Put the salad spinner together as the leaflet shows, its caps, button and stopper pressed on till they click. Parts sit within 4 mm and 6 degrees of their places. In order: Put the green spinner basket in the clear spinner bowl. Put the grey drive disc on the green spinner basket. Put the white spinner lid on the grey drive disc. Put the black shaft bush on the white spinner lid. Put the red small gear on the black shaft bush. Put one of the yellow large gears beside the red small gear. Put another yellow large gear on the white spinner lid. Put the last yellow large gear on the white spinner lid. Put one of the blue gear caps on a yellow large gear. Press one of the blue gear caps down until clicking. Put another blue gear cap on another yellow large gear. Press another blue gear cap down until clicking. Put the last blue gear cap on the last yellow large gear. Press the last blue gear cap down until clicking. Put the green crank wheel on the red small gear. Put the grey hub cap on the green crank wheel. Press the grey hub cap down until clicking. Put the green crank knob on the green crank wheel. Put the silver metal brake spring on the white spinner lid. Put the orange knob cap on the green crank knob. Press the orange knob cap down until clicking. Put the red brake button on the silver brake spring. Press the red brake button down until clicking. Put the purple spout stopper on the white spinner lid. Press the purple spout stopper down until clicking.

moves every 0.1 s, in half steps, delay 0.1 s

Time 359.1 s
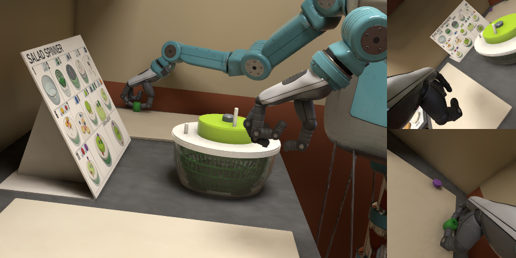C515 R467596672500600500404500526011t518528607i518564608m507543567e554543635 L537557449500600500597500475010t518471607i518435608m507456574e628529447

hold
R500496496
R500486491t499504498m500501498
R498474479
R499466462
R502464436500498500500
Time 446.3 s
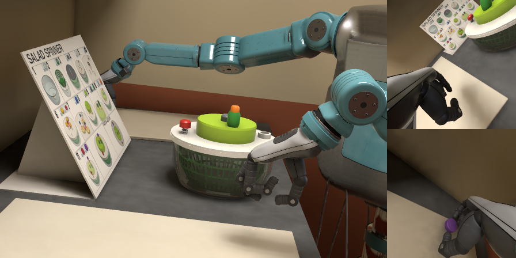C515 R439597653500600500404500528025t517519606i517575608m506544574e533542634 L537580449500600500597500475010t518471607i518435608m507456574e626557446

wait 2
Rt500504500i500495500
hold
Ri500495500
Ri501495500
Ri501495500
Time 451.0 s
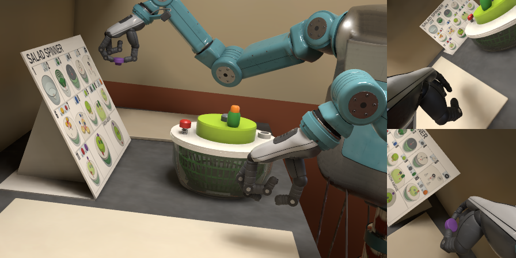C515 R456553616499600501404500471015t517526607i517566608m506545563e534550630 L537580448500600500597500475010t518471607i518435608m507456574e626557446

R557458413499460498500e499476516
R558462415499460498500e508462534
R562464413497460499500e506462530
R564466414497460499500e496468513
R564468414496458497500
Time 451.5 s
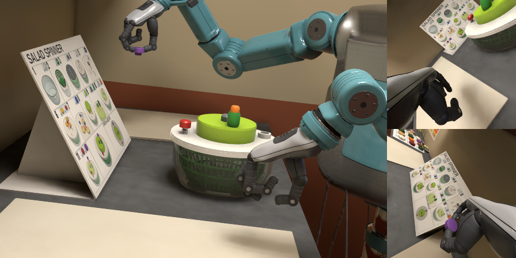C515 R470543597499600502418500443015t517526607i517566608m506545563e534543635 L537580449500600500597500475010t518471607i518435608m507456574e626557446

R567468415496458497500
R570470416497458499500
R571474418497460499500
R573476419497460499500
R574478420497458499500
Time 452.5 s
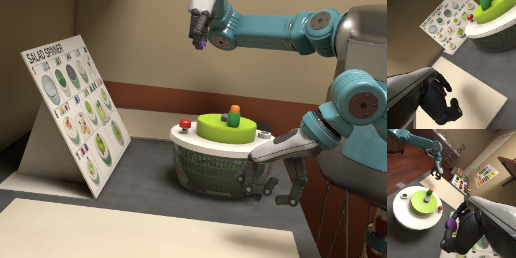C515 R509531554499600501479501402015t517526607i517566608m506545563e527525633 L537580449500600500597500475010t518471607i518435608m507456574e626557446

R585512428499462498500t499503498
R586522435499462498500i501494497
R584534440499462498500t499501499i501496499
R579552447497462499500i501495498m500500502
R573566454498464501500
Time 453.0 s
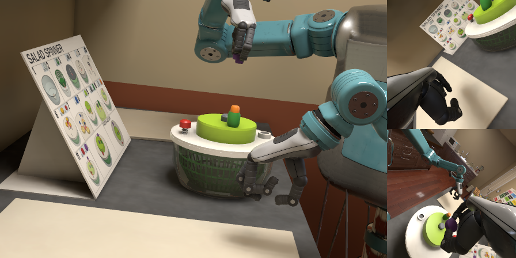C515 R529534538500600500510501400014t516526607i517566608m506545563e518533614 L537580448500600500597500475010t518471607i518435608m507456574e626557446

R561582465500464500500m500500502
R545592473499466498500t500502499
R530590483499466498500
R516578492500468500500
R507558496500468500500m500500499
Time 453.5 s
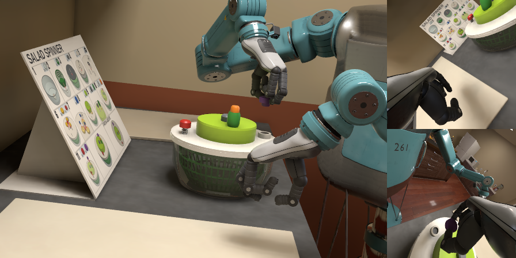C515 R545556528500600500544500410015t516526607i518566608m506545565e520546607 L537580448500600500597500475010t518471607i518435608m507456574e626557446

R504540498500470500500t500501498i501496498m500499500
R502522499500480500500m500500501
Rt499501499
hold
R498500501
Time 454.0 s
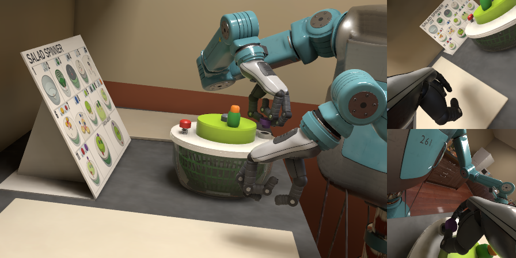C515 R546566527500600500561500421015t517525606i518566608m506544565e522550607 L537580448500600500597500475010t518471607i518435608m507456574e626557446

hold
R500500500
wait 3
R500502500
R500504500
R499506503
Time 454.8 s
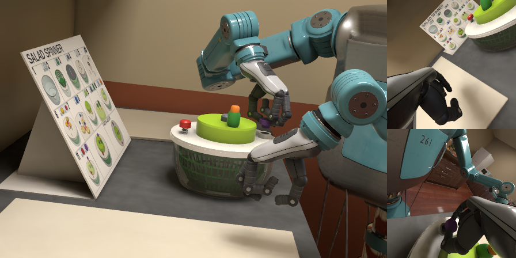C515 R546566527500600500561500421015t516525607i518566608m506545566e522550607 L537580448500600500597500475010t518471607i518435608m507456574e626557446

R499508503
R501510502
R500510500
R500508500
R500508500
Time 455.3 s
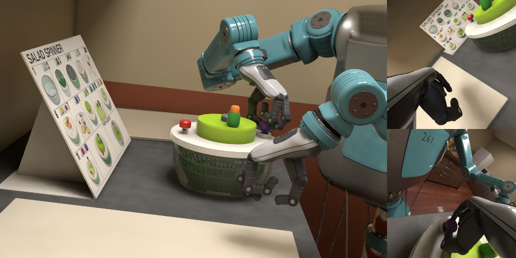C515 R546568528500600500561500421015t516525607i518566608m506545566e523551608 L537580449500600500597500475010t518471607i518435608m507456574e626557446

R500510500
R500510500
R500508500
Rt501501499m500499501
R500502500
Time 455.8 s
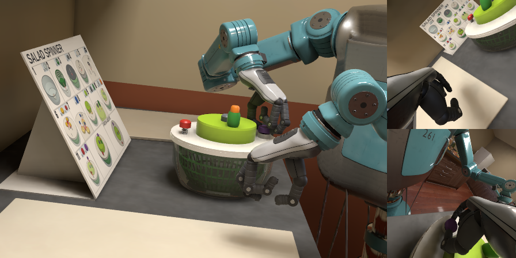C515 R546570528500600500561500421015t516525607i518566608m506545566e523552609 L537580448500600500597500475010t518471607i518435608m507456574e626557446

hold
hold
Ri500497499
R500502500i500499500
Rt500499500i500501500
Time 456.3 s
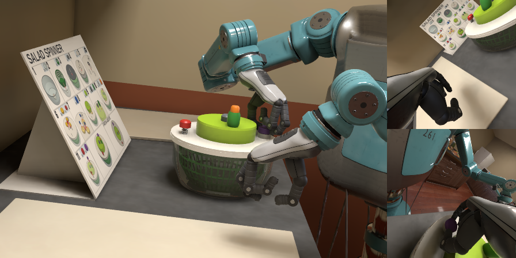C515 R546571528500600500561500421014t517525607i518566608m506544567e523552609 L537580448500600500597500475010t518471607i518435608m507456574e626557446

hold
Rt500497500i500502500
R500498500t500497500i500503500
R500490500t499495500i499505500
R503480496t499497500i499506500m500500504
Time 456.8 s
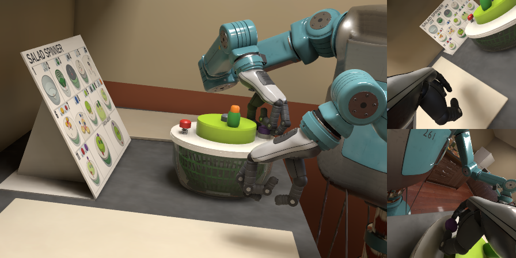C515 R546571528500600500561500421019t517522606i518569608m506544567e523552609 L537580448500600500597500475010t518471607i518435608m507456574e626557446

R511476486m500500505
R520480477m500500506
R520492477
R515504481
R509510491m500500501
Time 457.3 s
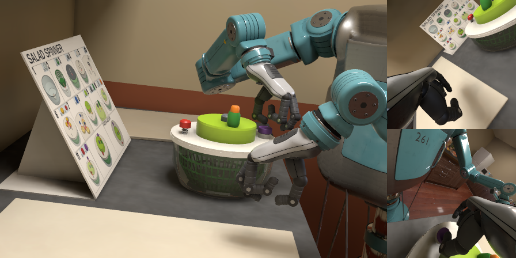C515 R549567523500600500561500421024t516520606i517574608m506544573e521552603 L537580448500600500597500475010t518471607i518435608m507456574e626557446

R503510496
R498512501
R496516502
R496520500
R494526501t501500501
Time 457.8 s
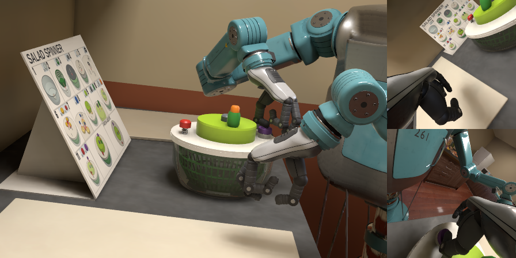C515 R550568523499600500561500421023t516521605i517574608m506543574e522553602 L537580449500600500597500475010t518471607i518435608m507456574e626557446

R494530501
R494534501t500498502
R496534500t500497503
R497534499500498496500
Rt499495504
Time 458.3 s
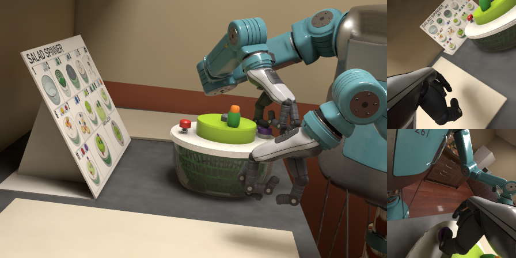C515 R549569523498600500561502420021t517523604i517574608m506543574e522553602 L537580449500600500597500475010t518471607i518435608m507456574e626557446

Rt499495505
Rt499494505
R499516498t499493505
R504484498
R501462502t499493505
R496452509t499498502
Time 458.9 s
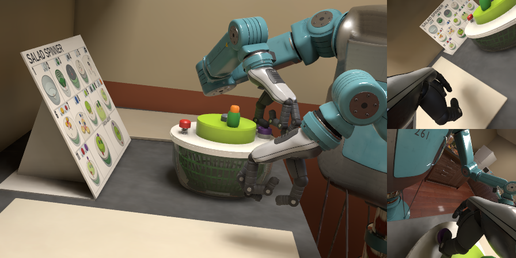C515 R549568523498600502561502421025t516519607i517574608m506543574e521553601 L537580448500600500597500475010t518471607i518435608m507456574e626557446

R479456526t500502498
R455462545t501504497
R437468561
R427472573t500502499
R422476577e518464580
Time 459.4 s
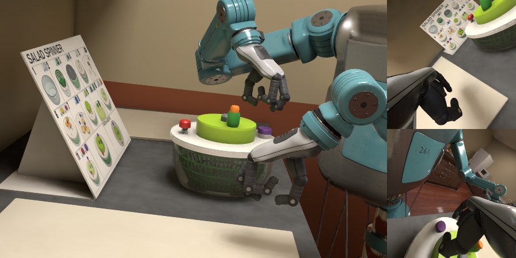C515 R541557531500600500561500421024t517519607i517574608m506543574e520545609 L537580448500600500597500475010t518471607i518435608m507456574e626557446

R419478579e521464572
R419482579
R420486581
R420488581
R420492581
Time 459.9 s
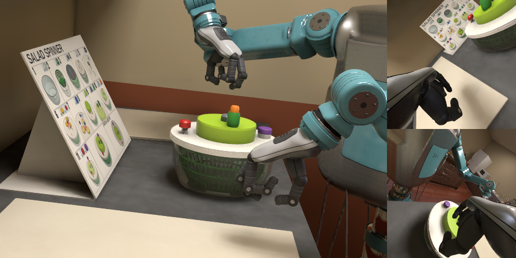C515 R523552549500600499561499421023t516520607i517574608m506543574e525535628 L537580448500600500597500475010t518471607i518435608m507456574e626557446

R417498580
R417504580
R422516577
R429532572e504486509
R445542555e504482509
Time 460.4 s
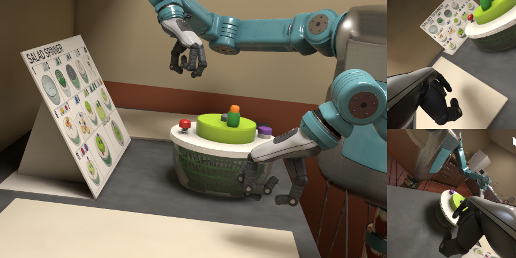C515 R500552572501600499561499421023t516520607i517574608m506543574e529528635 L537580448500600500597500475010t518471607i518435608m507456574e626557446

R467546532e503490505
R487536513e504500504
R496520504e504504503
hold
hold
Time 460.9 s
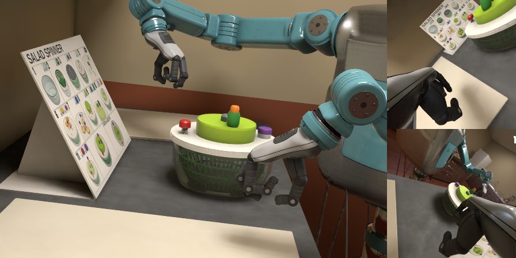C515 R492560580500600500561500421023t516520607i517574608m506543574e530527636 L537580448500600500597500475010t518471607i518435608m507456574e626557446

hold
hold
hold
hold
hold
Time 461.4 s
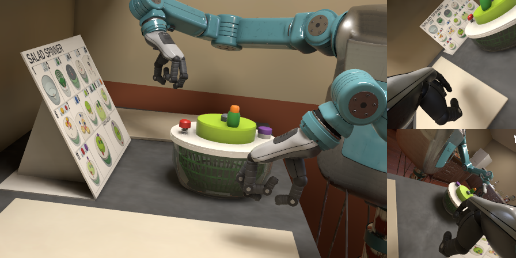C515 R491560580500600500561500421023t516520607i517574608m506543574e530527636 L537580449500600500597500475010t518471607i518435608m507456574e626557446

hold
hold
hold
hold
hold
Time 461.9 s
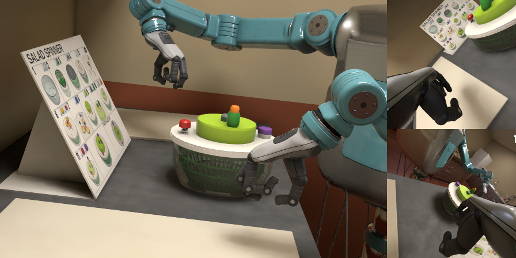C515 R491560580500600500561500421023t516520607i517574608m506543574e530527636 L537580449500600500597500475010t518471607i518435608m507456574e626557446

done
